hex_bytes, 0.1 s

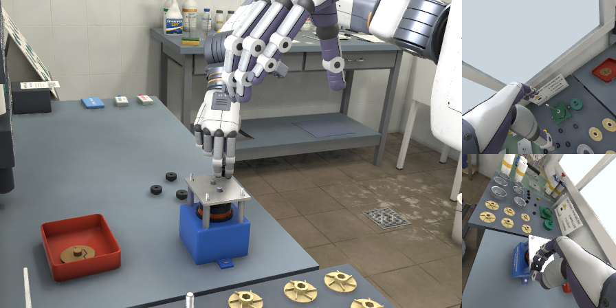R 11 367 826, 0 100 1, -8 1 -100, 16, tips 15 32 124, 24 63 126, 5 63 125, -10 43 56, -22 42 51. L 63 115 475, 0 100 0, 92 0 40, 96, tips 15 12 123, 21 -106 124, 4 -106 125, -13 -107 122, -28 -104 102. Base. Camera 505, 2 38 92, 100 -6 0

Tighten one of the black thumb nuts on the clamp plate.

800800800800800800FD27E476F8418128508257FC83781B800800800800800800800800800800800800000800800800800800800800800800800800800800800800800800800
